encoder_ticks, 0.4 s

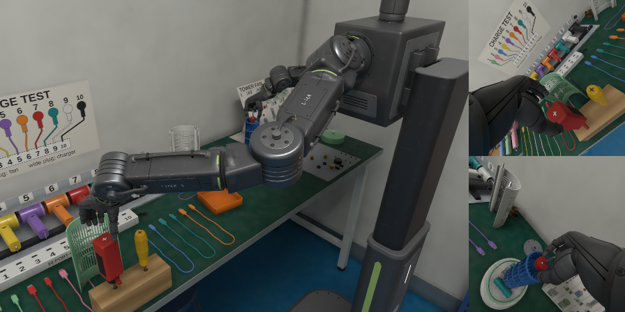R joints 54 30 -75 97 28 -67 58, 548 -53 1024, 1 1 -100, 98 22 1, 17, tips 8 19 105, 17 59 106, 5 38 58, -9 34 52, -18 33 47. L joints 134 119 -130 68 98 -56 -57, 280 707 1053, -1 9 -100, -100 4 1, 61, tips 13 -3 104, 18 -76 105, 4 -76 106, -10 -76 102, -23 -75 92. Torso joints 918. Base. Camera -360 953 1582, 62 -62 -48, -70 -72 2
2657,2389,1197,3157,2363,1291,2703,17,8,19,105,17,59,106,5,38,58,-9,34,52,-18,33,47,3578,3400,572,2817,3161,1407,1403,61,13,-3,104,18,-76,105,4,-76,106,-10,-76,102,-23,-75,92,918,0,0,2048

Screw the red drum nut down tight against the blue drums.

2657,2389,1197,3157,2363,1291,2703,0,5,34,104,23,44,103,5,38,58,-9,34,52,-18,33,47,3578,3400,572,2817,3161,1407,1403,61,13,-2,105,18,-76,106,4,-77,106,-10,-77,102,-23,-77,91,918,0,0,2048
